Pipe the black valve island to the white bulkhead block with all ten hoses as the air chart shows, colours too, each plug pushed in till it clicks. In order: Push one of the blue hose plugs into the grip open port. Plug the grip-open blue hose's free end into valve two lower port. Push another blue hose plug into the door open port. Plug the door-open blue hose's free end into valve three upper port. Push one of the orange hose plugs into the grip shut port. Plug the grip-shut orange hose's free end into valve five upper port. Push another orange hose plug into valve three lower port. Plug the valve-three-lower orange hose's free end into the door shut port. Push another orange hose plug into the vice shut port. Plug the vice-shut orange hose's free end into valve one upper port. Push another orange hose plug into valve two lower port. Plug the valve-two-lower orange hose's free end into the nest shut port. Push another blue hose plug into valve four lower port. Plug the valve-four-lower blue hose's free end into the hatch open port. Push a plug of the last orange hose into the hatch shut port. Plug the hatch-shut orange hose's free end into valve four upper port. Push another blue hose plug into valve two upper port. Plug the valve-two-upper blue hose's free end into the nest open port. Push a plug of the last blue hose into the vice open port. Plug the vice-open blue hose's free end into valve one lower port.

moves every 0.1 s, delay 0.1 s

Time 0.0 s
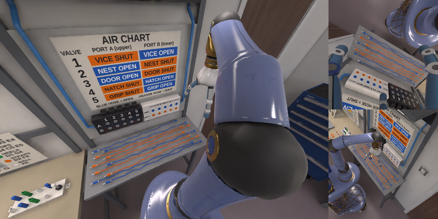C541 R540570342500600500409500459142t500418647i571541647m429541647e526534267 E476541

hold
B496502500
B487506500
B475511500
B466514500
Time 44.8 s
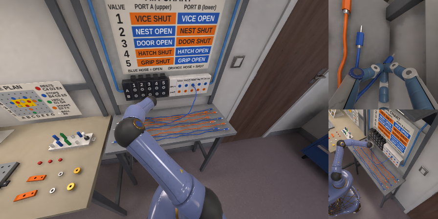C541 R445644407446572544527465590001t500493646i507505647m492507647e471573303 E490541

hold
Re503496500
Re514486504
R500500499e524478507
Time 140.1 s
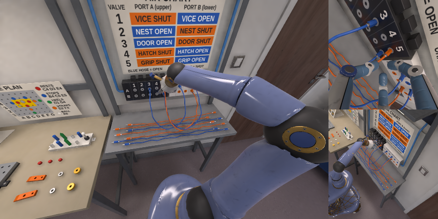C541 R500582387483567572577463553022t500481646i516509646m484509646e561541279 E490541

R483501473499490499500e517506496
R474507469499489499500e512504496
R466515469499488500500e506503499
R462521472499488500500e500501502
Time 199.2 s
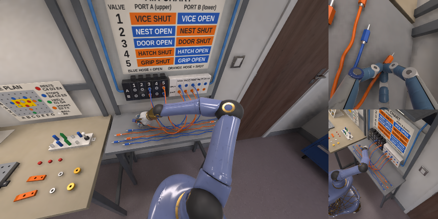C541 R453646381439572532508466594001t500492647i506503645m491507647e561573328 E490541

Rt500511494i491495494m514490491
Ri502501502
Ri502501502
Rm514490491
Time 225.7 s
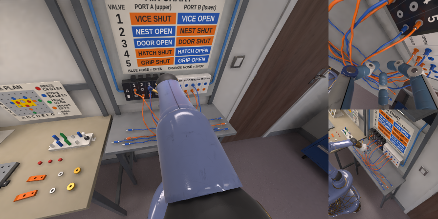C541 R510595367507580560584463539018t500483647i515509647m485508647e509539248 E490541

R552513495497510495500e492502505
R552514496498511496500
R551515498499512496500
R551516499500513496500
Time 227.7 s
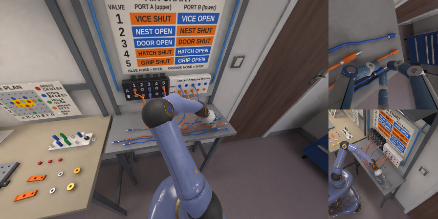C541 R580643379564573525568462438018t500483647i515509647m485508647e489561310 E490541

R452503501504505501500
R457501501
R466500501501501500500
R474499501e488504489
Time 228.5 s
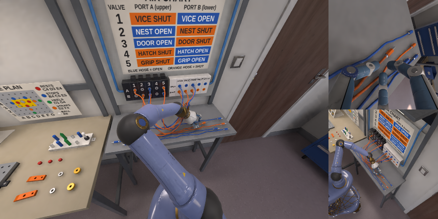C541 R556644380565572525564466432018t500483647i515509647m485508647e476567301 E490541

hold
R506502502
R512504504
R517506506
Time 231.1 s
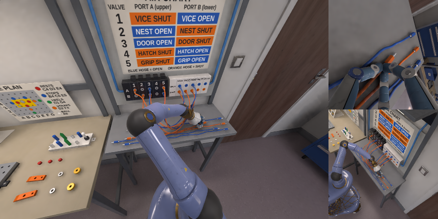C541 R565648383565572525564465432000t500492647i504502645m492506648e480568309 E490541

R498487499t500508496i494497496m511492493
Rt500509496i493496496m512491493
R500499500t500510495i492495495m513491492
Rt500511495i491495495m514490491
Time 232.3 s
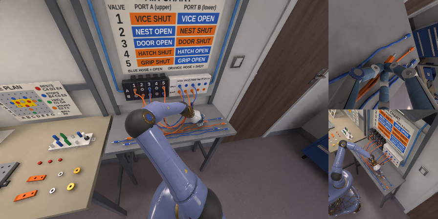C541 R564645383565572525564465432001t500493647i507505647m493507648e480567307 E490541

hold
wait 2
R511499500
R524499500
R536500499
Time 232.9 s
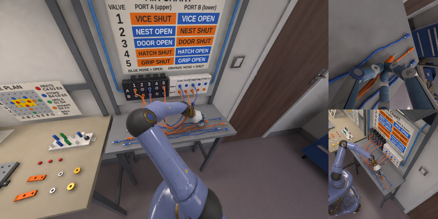C541 R569645383565572525564465432001t500493647i507505647m493507648e482566309 E490541

R540499499500498501500
R535490498500492500500
R527480496501485500500
R518474496501481500500
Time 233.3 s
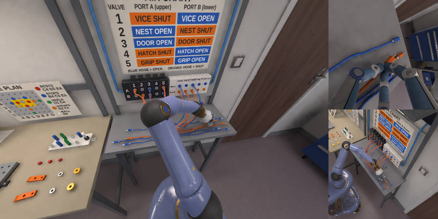C541 R583641382562572532571465439001t500493647i507505647m493507648e496557310 E490541

R514472498501480500500
R510472500501481499500
R505472501501481499500
R500473503501481500500
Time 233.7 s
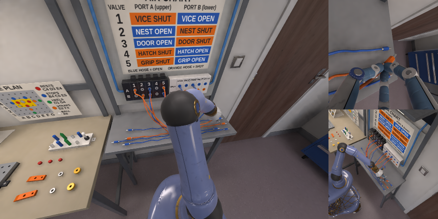C541 R587630383551571549585465461001t500493647i508505647m493507648e512543297 E490541

R497474505501481501500
R494475507501480500500
R491476508500480500500
R488477509500481500500
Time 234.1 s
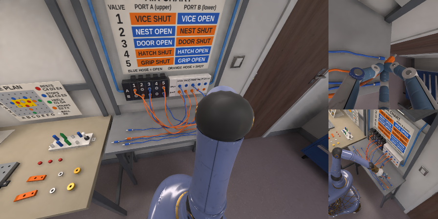C541 R584619386536570562593465486001t500493647i508505647m493507648e529537284 E490541

R486478511501481500500
R483480512501481501500
R481481514501480501500
R480482515501480500500
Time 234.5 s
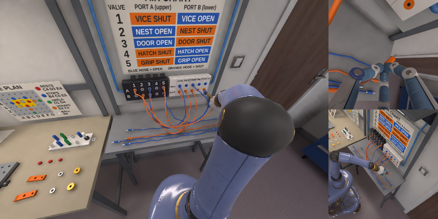C541 R577610391518569570593464511001t500493647i508505647m493506648e535536279 E490541

R479484517501480500500
R479485518501480501500
R479487519501480501500
R481490518501483500500
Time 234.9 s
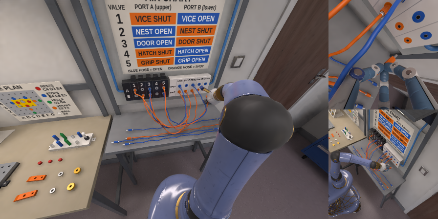C541 R568603398498568574586463536001t500493647i508505647m493506648e536536282 E490541

R484493517501486500500
R489496514501490500500
R493499512500493501500
R496500507500496501500
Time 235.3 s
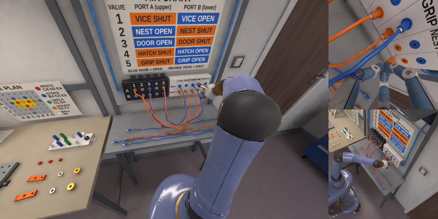C541 R562601404486567573579463549001t500493647i508505647m493506648e538538288 E490541

hold
Ri499498499
Ri498497498
R500500500500499500500
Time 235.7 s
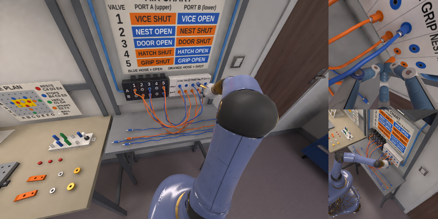C541 R562601405485567573578463550001t500493647i508505647m493506648e538538289 E490541

R498497502499496499500i497496497
R496496504499493500500i498498499
R497498504499494500500i499499500
R500500503
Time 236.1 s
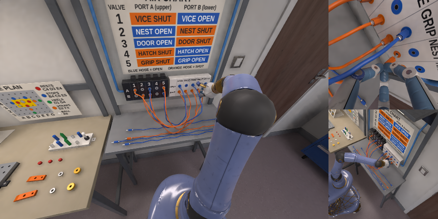C541 R561601406480568571574464556001t500493647i508504647m493506648e539539291 E490541

R501501503
R501502503i499499500
R501502503
R501501503
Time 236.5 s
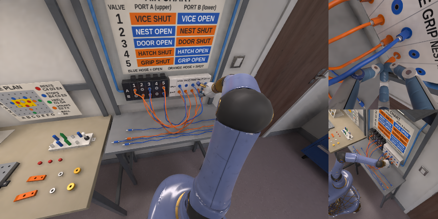C541 R561601407480568570574464556001t500493647i508505647m493506648e539539292 E490541

R501501503
R500500503
R500500503
R499499503
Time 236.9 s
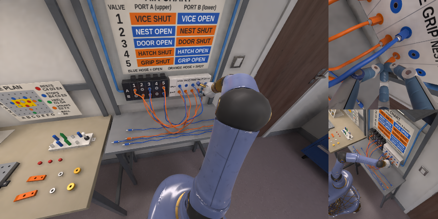C541 R561602408480568571574464556001t500493647i508505647m493506648e539540293 E490541

hold
hold
hold
R499500505
R499500510
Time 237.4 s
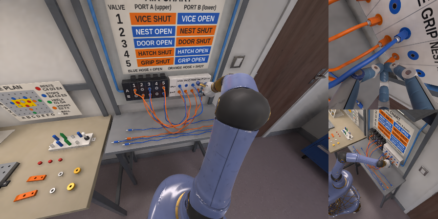C541 R561601409480568570574464556001t500493647i508505647m493506648e539540294 E490541

R498500513
R497500513
R496500514i499499499
R496501516
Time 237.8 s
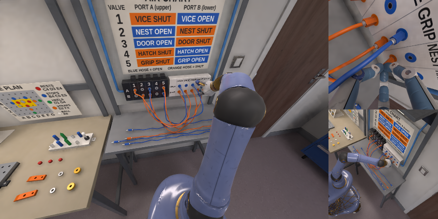C541 R560601413480568570574464556001t500493647i507504647m493506648e539542298 E490541

R497501513e497504510
R497501511i502502501m516491490
R497502505i503504502
R498502500i505506503
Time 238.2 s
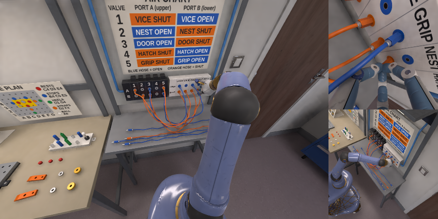C541 R560601414480569570574464557000t500491647i505502645m491503648e539542299 E490541

R498502496i506507504
R499501495i506506504
Ri504503504
R500500498i501499501
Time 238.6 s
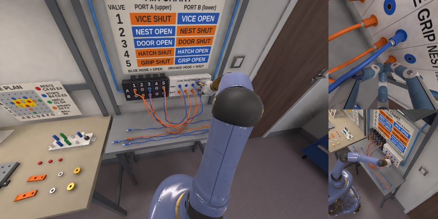C541 R560601411480568571574463556004t500493647i511509649m491504648e539541296 E490541

Ri497495498
R500500499i496495497
Rt500497500i497498497m500500499
R499500500t500491499i503501497m495503498
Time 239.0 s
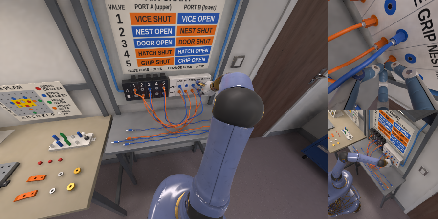C541 R561601411480568571574463556003t500493647i510506648m491505648e539541296 E490541

Rt500487499i506503497m492505498
Rt500487499i507504499m493504498
R501498499t500491500i504502501m496502500
R502495496m499500501
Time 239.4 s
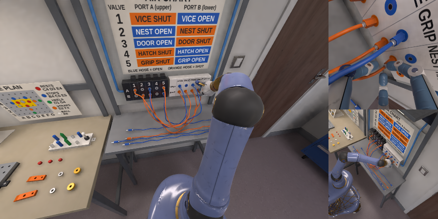C541 R560601411480568571574464556022t500478646i515509646m484509646e539541296 E490541

R503492491
R504486484t500501500
R505481480t500502500m501500500
R505481481t500503501
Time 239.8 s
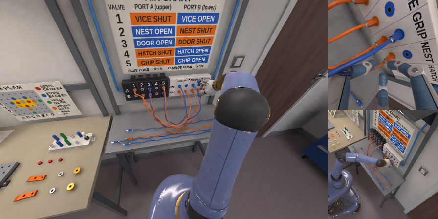C541 R562595405480568571574463556022t500478646i516509647m484509647e538539291 E490541

R504485485t500503501
R503492492t500503500
Rt500503500
R500500500
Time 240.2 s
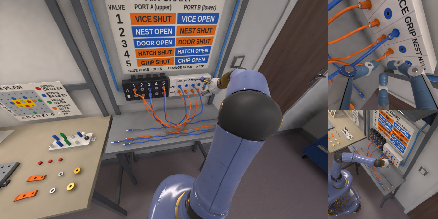C541 R563592401480568571574464556020t500482647i515509647m485509646e538538287 E490541

hold
R499499498t500498500i501501500m499500500
R497495491500498500500t500498500
R493491482500496499500
R484490474499494499500
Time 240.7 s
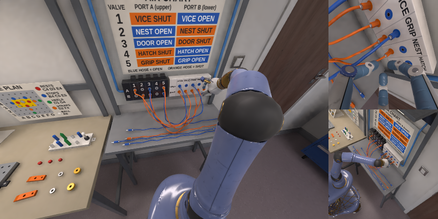C541 R562591399479568570573463558022t500481647i516509647m484509646e537537283 E490541

R473493469499493500500
R465498467499492500500
R461502466499491500500
R459505466499491500500
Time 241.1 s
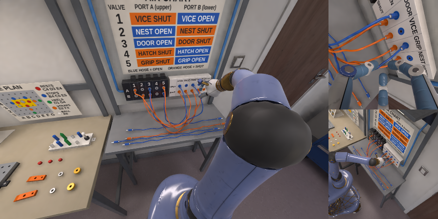C541 R551589386472568568567463565022t500481647i516510647m484509647e534534269 E490541

R457508467499491500500
R456511469499491500500
R456512472499491500500
R456514473498491500500
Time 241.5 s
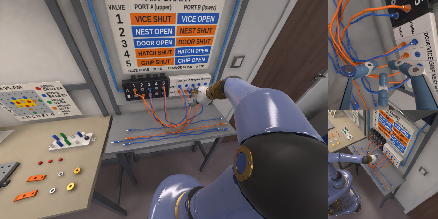C541 R533593372465569564558463572022t500481647i516510647m484509647e532535255 E490541

R456516474498491500500
R455518476499491500500
R455519478499491500500
R455520480499491500500
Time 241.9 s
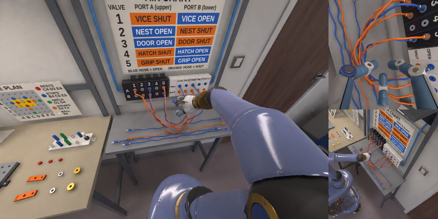C541 R514600362458570558549463579022t500481647i516510647m484509647e532536247 E490541

R455522482499491500500
R454523484499491500500
R454525487499490500500
R454526490499490500500
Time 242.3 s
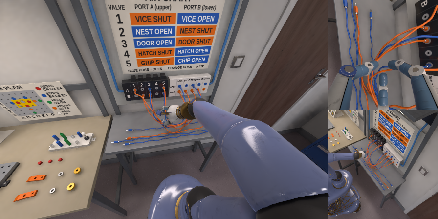C541 R494609354451571552538464585022t500481647i516510647m484509647e533536248 E490541

R455527493499491500500
R455528496500492500500
R456529500500491500500
R457531505500491500500
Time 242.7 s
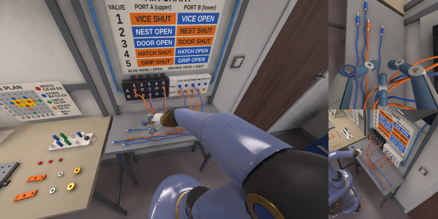C541 R475621351446571544527464590022t500480647i516510647m484509647e531534261 E490541

R458531510500491500500
R460532516499492500500
R464531523499492500500
R473529528500492501500
